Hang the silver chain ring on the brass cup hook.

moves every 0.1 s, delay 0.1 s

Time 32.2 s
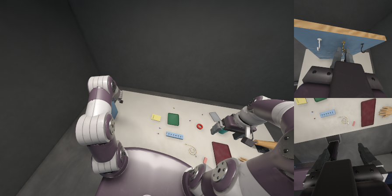C549 R597625296500600500597500476094e557533251 L407660383430562536536487592031e454568321

hold
L502498498500500500506
L507494495
L512490492500500499507
L517489491499500497500
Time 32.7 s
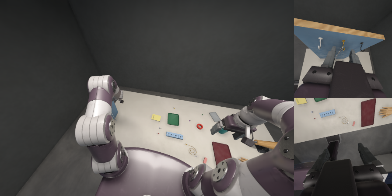C549 R597625296500600500597500476094e557533251 L409659382430562536536487592053e455567320

L520490490498501494512
L523491490497501491500
L526492490495502488513
L528494490494502486500
L529495490494502486512
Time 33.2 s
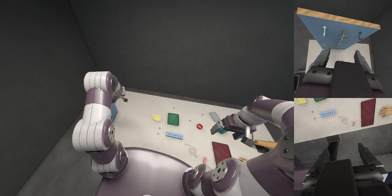C549 R597625296500600500597500476094e557533251 L421654377442574533536487592078e459558314

L527495491494502486500
L525495491495501487504
L521495493496501489500
L515496494497501491500
L508498496498501495500
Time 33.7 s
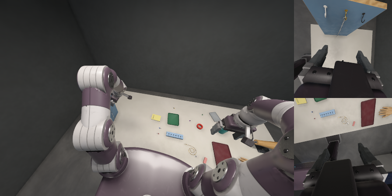C549 R597625296500600500597500476094e557533251 L435652374461588528536487592094e460550310

hold
hold
hold
hold
hold
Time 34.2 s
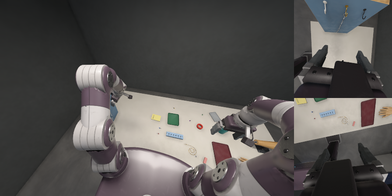C549 R597625296500600500597500476094e557533251 L436652373464589527536487592094e460549309

hold
hold
hold
hold
hold
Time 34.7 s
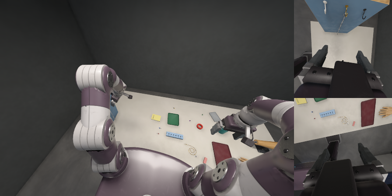C549 R597625296500600500597500476094e557533251 L436652373464589527536487592094e460549309

hold
hold
hold
hold
hold
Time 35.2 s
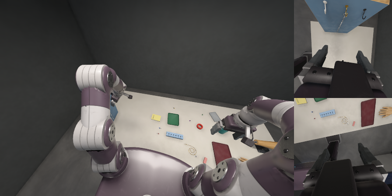C549 R597625296500600500597500476094e557533251 L436652373464589527536487592094e460549309

hold
hold
hold
hold
hold
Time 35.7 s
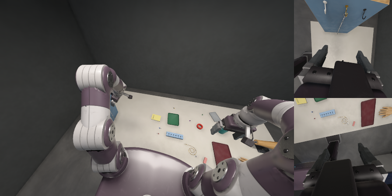C549 R597625296500600500597500476094e557533251 L436652373464589527536487592094e460549309

hold
hold
hold
hold
hold
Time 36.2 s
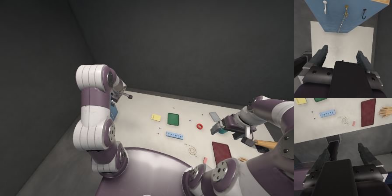C549 R597625296500600500597500476094e557533251 L436652373464589527536487592094e460549309

done
